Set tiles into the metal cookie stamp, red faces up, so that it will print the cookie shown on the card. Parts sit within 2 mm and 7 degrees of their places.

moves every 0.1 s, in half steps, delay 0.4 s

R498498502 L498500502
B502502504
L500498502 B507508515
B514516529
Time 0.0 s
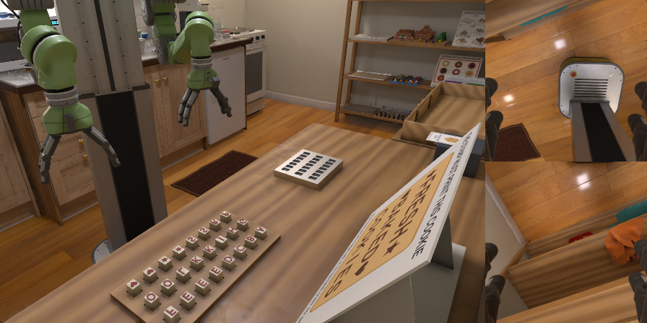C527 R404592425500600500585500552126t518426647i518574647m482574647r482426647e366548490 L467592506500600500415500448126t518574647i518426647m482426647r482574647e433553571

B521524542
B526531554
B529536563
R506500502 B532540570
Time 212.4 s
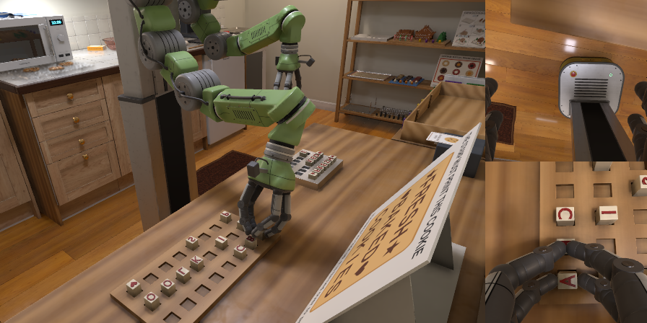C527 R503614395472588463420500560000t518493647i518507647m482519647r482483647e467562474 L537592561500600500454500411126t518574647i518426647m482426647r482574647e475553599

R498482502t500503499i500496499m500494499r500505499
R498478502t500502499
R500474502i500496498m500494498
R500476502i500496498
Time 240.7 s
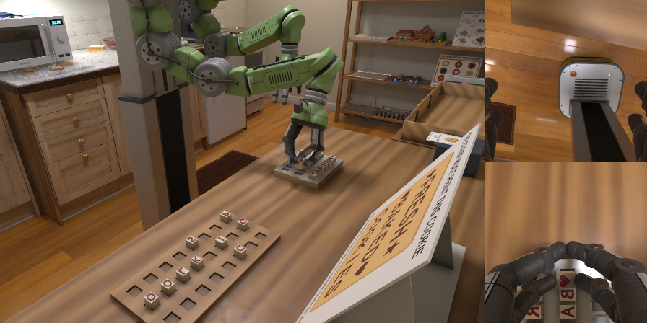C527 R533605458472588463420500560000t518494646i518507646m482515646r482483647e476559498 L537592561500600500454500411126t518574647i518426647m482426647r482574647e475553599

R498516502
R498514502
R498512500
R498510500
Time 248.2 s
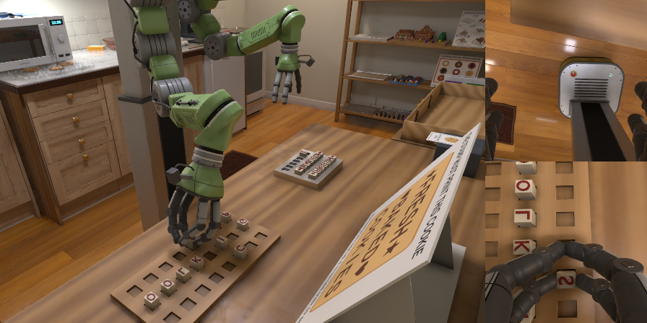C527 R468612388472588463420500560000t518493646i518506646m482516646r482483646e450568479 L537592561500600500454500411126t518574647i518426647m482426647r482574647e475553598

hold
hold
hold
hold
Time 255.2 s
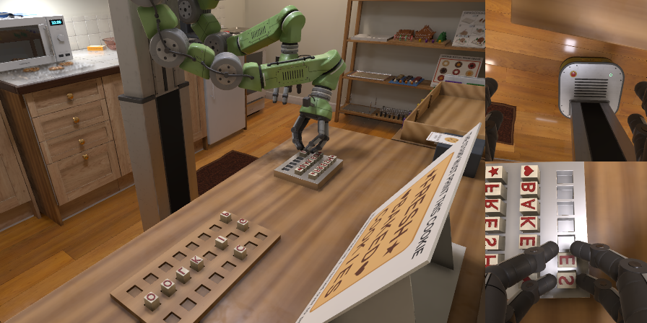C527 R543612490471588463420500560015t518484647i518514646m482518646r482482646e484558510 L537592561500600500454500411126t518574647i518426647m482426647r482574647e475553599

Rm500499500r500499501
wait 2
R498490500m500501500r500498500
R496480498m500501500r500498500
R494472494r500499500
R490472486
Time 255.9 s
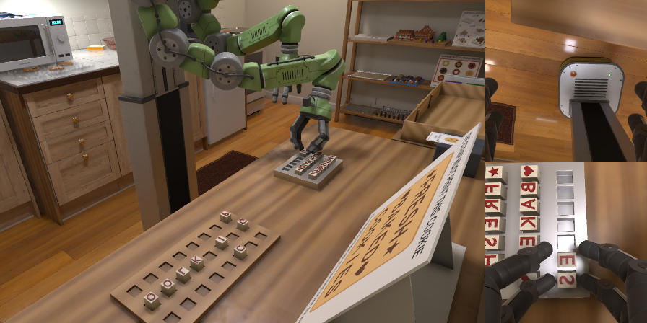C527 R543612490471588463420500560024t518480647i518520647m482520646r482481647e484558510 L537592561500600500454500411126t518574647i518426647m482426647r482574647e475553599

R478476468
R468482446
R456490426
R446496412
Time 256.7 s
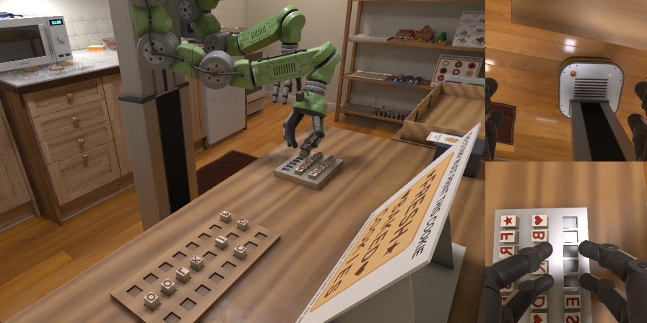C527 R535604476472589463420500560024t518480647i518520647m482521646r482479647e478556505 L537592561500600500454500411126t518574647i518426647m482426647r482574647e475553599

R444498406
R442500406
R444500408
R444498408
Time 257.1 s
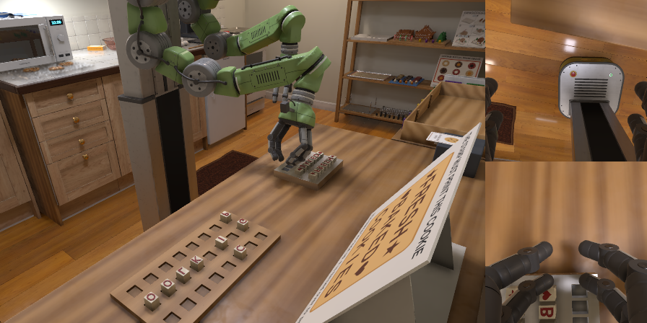C527 R523605455472589463420500560024t518480647i518520647m482521646r482479647e468560499 L537592561500600500454500411126t518574647i518426647m482426647r482574647e475553599

R444498406
R444498406
R444498406
R444500408
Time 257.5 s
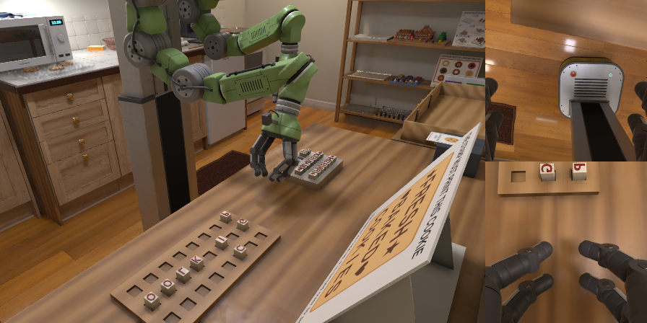C527 R511605434472589463420499560024t518480647i518520647m482521646r482479647e462562494 L537592561500600500454500411126t518574647i518426647m482426647r482574647e475553599

R444498408
R446500408
R450506416
R458512428
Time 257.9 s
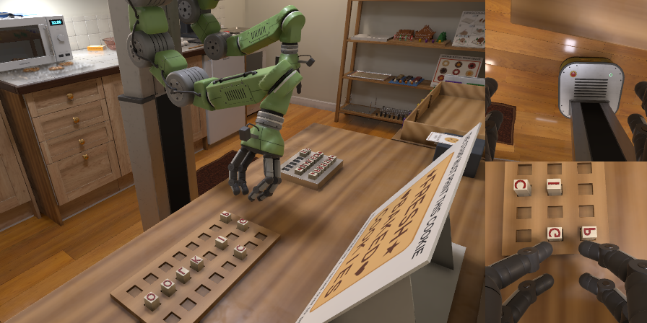C527 R498604414471589463420499560024t518480647i518520647m482521646r482479647e459563487 L537592561500600500454500411126t518574647i518426647m482426647r482574647e475553599

R468516448
R480514466
R490508484
hold
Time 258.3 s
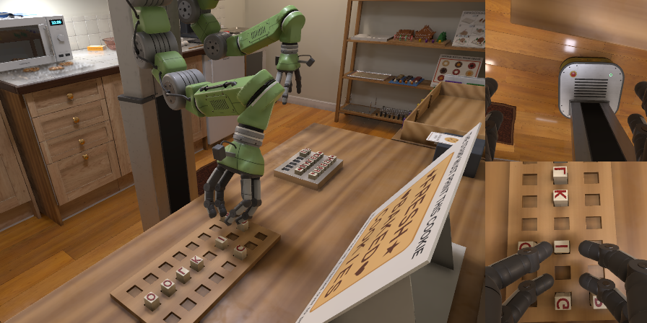C527 R487606395471589463420499561024t518480647i518520647m482521646r482479647e458563479 L537592561500600500454500411126t518574647i518426647m482426647r482574647e475553599

hold
hold
hold
hold
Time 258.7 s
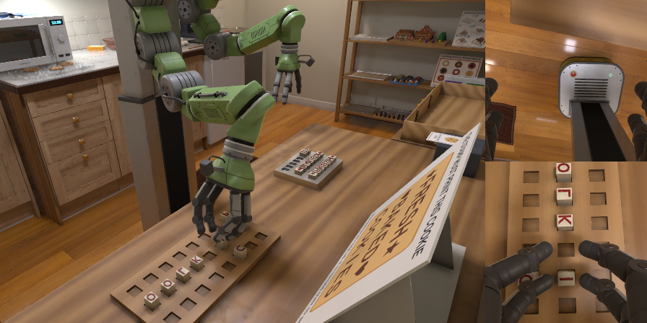C527 R483609388471588463420499560024t518480647i518520647m482521646r482479647e457563474 L537592560500600500454500411126t518574647i518426647m482426647r482574647e475553599

R500498504
hold
hold
hold
R500508502
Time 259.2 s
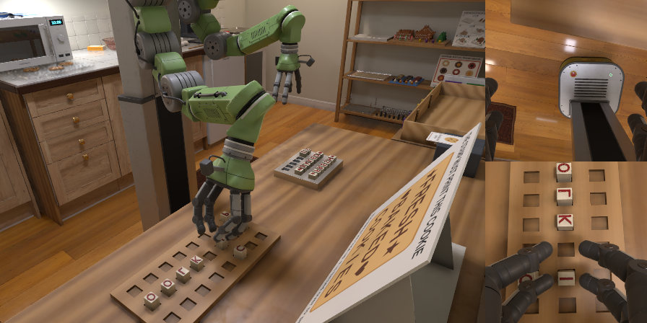C527 R483608388471588463420500560024t518480647i518520647m482521646r482479647e457563474 L537592561500600500454500411126t518574647i518426647m482426647r482574647e475553599

R500516502
R500520502
R498518502t500503500i500497500m500498500r500503500
R498512502t500505500i500495500m500496500r500505500
R498504502r500505500
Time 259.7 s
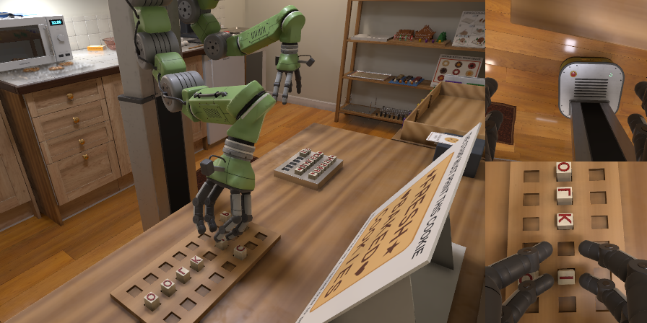C527 R483609388471588463420500560024t518480647i518520647m482521646r482479647e457563475 L537592561500600500454500411126t518574647i518426647m482426647r482574647e475553599

R500500502t500505500i500495500m500496500r500506500
Rt500505500i500495500m500496500r500506500
Rt500505500i500495500m500501500r500501500
Rt500505500i500495500r500500499
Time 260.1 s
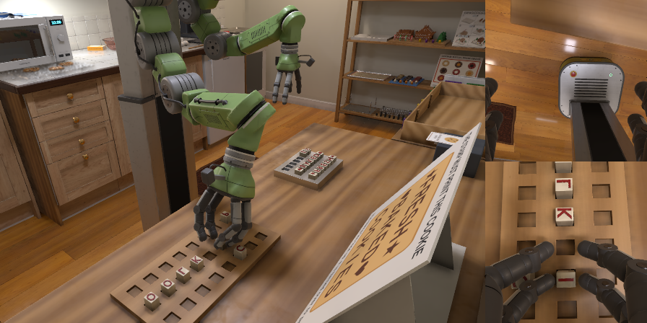C527 R483613388471588463420500560020t518482647i518518647m482519646r482481647e457564475 L537592561500600500454500411126t518574647i518426647m482426647r482574647e475553599

R498500502t500505500i500495500
Rt500505500i500495500m500499500
Rt500504500i500495500m500499500
Rt500501499i500497498m500496499r500504499
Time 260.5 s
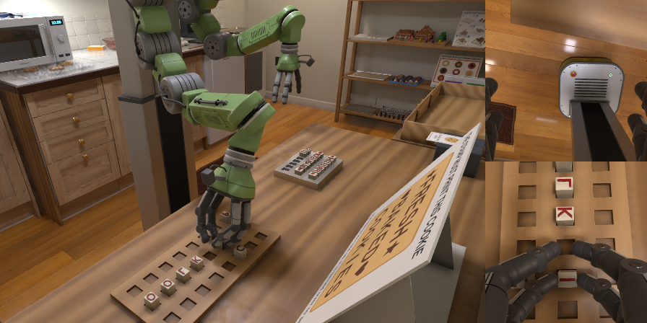C527 R483613388471588463420500560008t518489647i518512647m482518647r482484648e457564475 L537592561500600500454500411126t518574647i518426647m482426647r482574647e475553599

Rt500504497i500492496m500491497r500510497
Ri500493496m500492497r500509497
R500494502t500502499i500497499m500496499r500505499
R498488502i500497499
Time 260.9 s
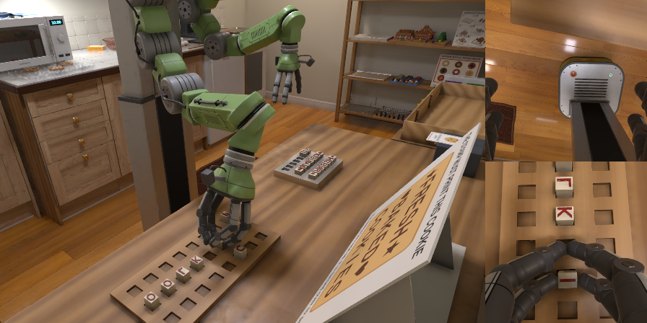C527 R483614388471588463420500560000t518494647i518508647m482519647r482484647e457564475 L537592561500600500454500411126t518574647i518426647m482426647r482574647e475553599

R498482502m500496499
R498476502r500505498
R500474502
R500478502
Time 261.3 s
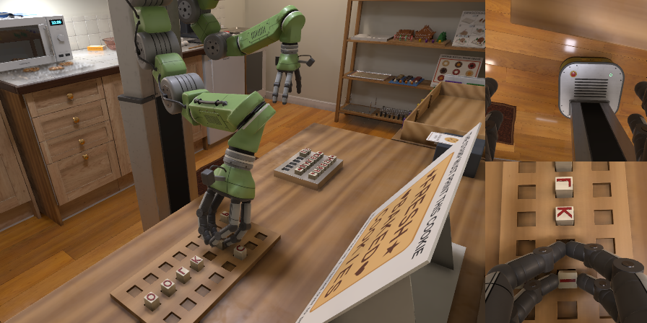C527 R483613388471588463420500560000t518494646i518506646m482517646r482485646e457564475 L537592561500600500454500411126t518574647i518426647m482426647r482574647e475553599

R500486502
R498494502
hold
hold
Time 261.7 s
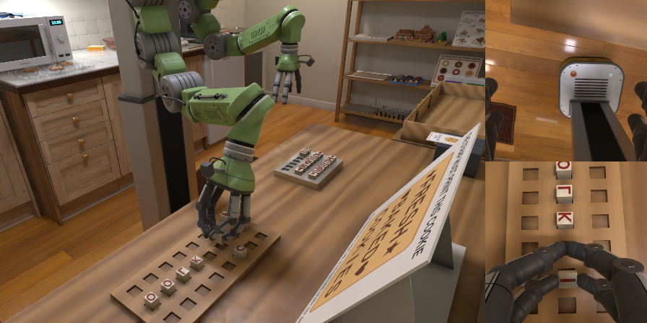C527 R483609388472588462420500560000t518494646i518507646m482518647r482485647e457563475 L537592561500600500454500411126t518574647i518426647m482426647r482574647e475553599

R502490506
R506480514
R514478530
R524480546
R534486566
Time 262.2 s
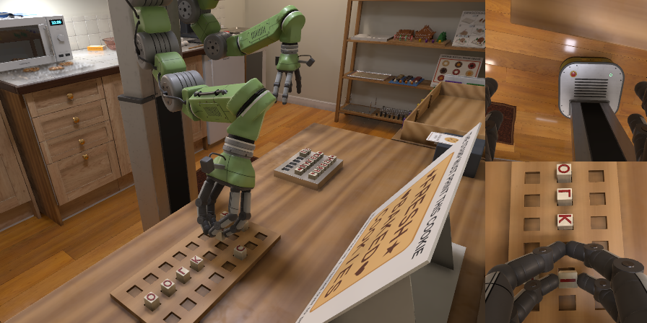C527 R483607388472588463420500560000t518494646i518507646m482518647r482485646e457563475 L537592561500600500454500411126t518574647i518426647m482426647r482574647e475553599

R544492582
R548496590
R550498590
R548500588
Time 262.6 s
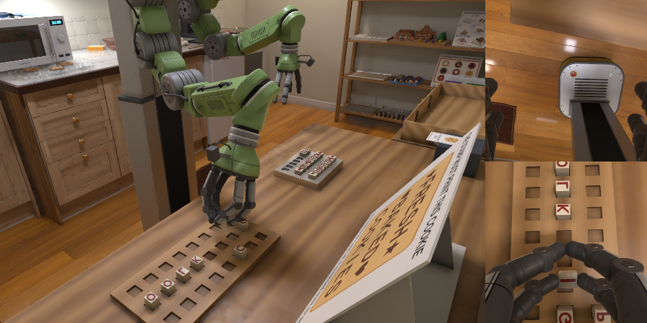C527 R486604394472588462420500560000t518494646i518507646m482518647r482485646e458562478 L537592560500600500454500411126t518574647i518426647m482426647r482574647e475553599

R548500588
R548500588
R548500590
R550500590
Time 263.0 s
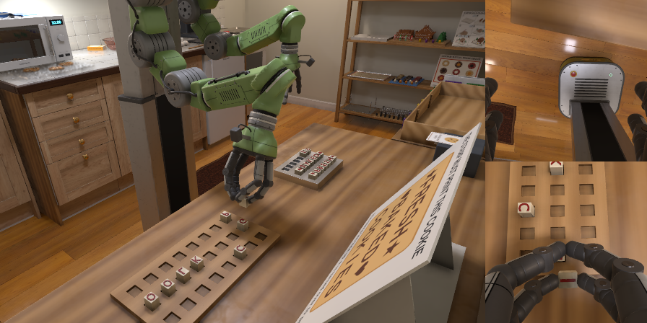C527 R497602412472588462420500560000t518494646i518507646m482518647r482485646e458563486 L537592561500600500454500411126t518574647i518426647m482426647r482574647e475553599

R548500590
R548500588
R548500588
R548500588
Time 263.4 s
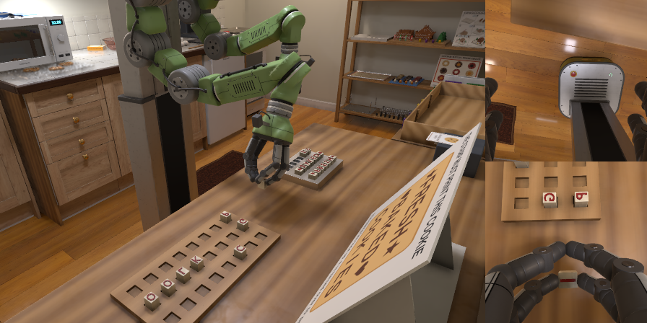C527 R508603431472588462420500560000t518494646i518507646m482518647r482485646e460563493 L537592561500600500454500411126t518574647i518426647m482426647r482574647e475553598

R548498588e530476522 Le500502500
R548498588
R548500586
R542506578
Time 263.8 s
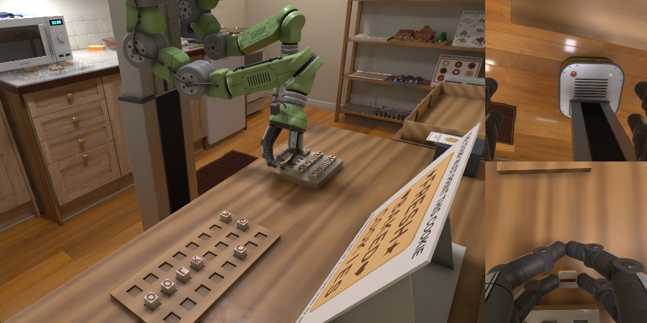C527 R519603450471588462420500560000t518494646i518507646m482518647r482485646e464561498 L537592561500600500454500411126t518574647i518426647m482426647r482574647e475553598

R536508568
R526510550
R516508534
R506504516
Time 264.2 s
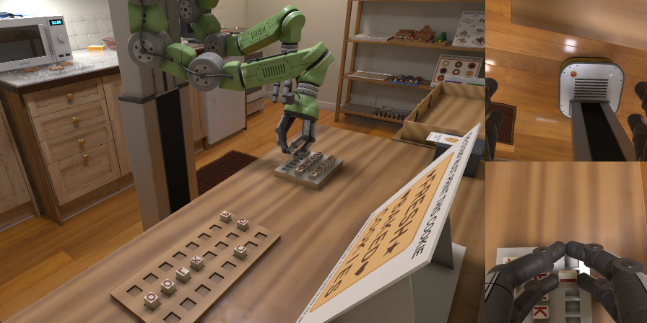C527 R530603469471588462420500560000t518494646i518507646m482518647r482485646e472556503 L537592561500600500454500411126t518574647i518426647m482426647r482574647e475554598

R500500504
hold
hold
hold
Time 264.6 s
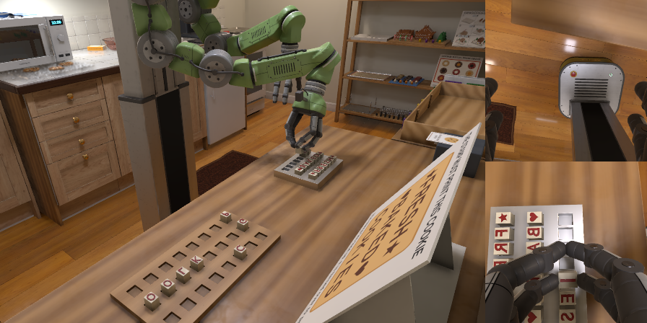C527 R537605481471588462420500560000t518494646i518507646m482518647r482485646e478555506 L537592561500600500454500411126t518574647i518426647m482426647r482574647e475554598

hold
R496500498
hold
hold
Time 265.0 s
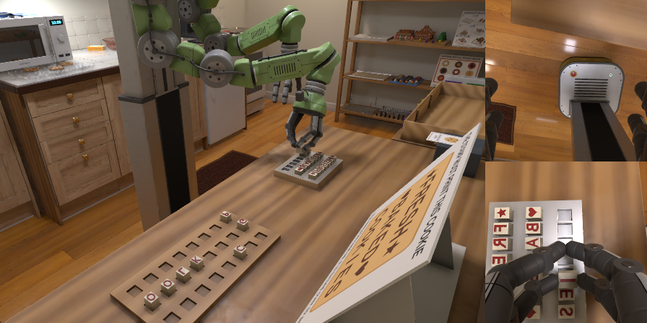C527 R537605482471588463420500560000t518494646i518507646m482518647r482485646e478555507 L537592561500600500454500411126t518574647i518426647m482426647r482574647e475553599

hold
R500504498
R500510498
R500514498
R500516500
R498514500
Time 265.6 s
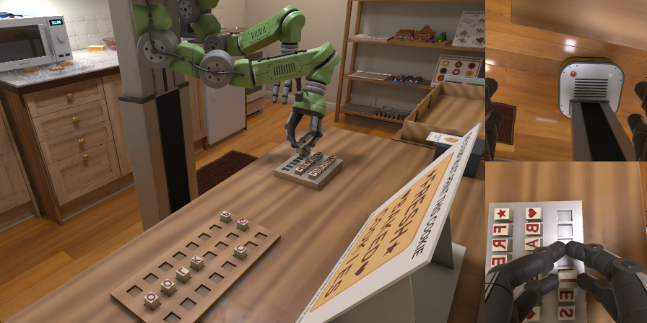C527 R537605481471588463420500560000t518494646i518507646m482518647r482485646e478556506 L537592561500600500454500411126t518574647i518426647m482426647r482574647e475553598

R498514500
R498512500
R498510500
hold
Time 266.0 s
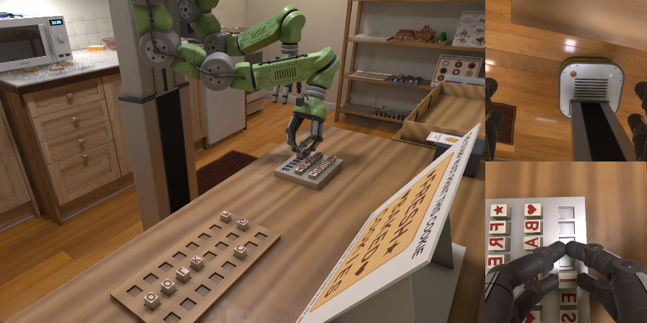C527 R537609481471588463420500560000t518494646i518507646m482518647r482485646e478557506 L537592561500600500454500411126t518574647i518426647m482426647r482574647e475554598

hold
hold
hold
Rt500501500i500498499m500496499r500504499
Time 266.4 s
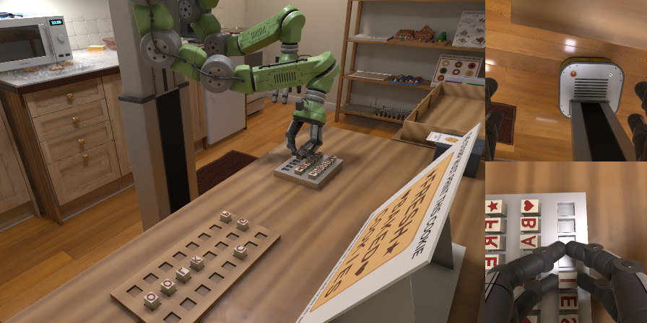C527 R537612481471588463420500560000t518494646i518507646m482518647r482485646e478559506 L537592561500600500454500411126t518574647i518426647m482426647r482574647e475553599

Rt500495500i500504499m500499499r500500499
Rt500489500i500511500m500501500r500496500
Rt500488500i500513501m500502500r500495500
Rm500502500r500495500
Rr500498500
Ri500502500
Rt500499500r500499501
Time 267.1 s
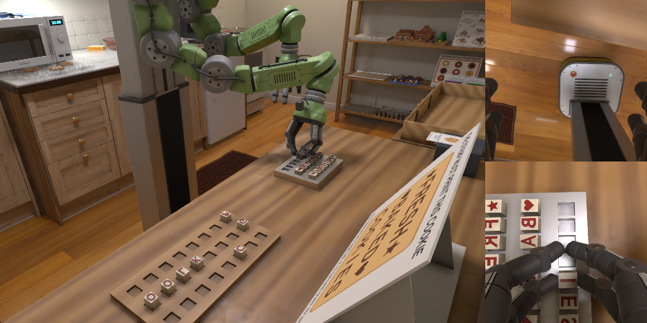C527 R537612481471588463420500560005t518489646i518510645m482518646r482484646e478559506 L537592561500600500454500411126t518574647i518426647m482426647r482574647e475553598

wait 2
R498490500i500501500r500498500
R498480500
R494474494r500499500
R488474486
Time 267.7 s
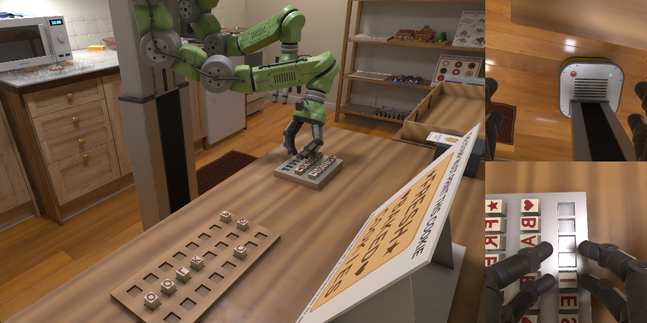C527 R537611481471588463420500560024t518480646i518520647m482520646r482481647e478559506 L537592561500600500454500411126t518574647i518426647m482426647r482574647e475553598

R478478470
R468482450
R456490430
R448496414
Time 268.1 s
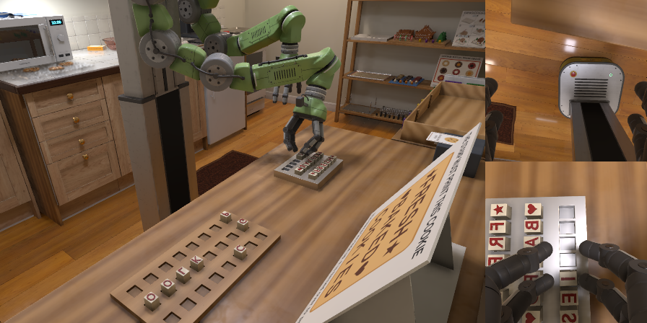C527 R537608481472588463420500560025t518480646i518521647m482520646r482479647e478557506 L537592561500600500454500411126t518574647i518426647m482426647r482574647e475553598

R444500408
R444500410
R444500410
R446498410
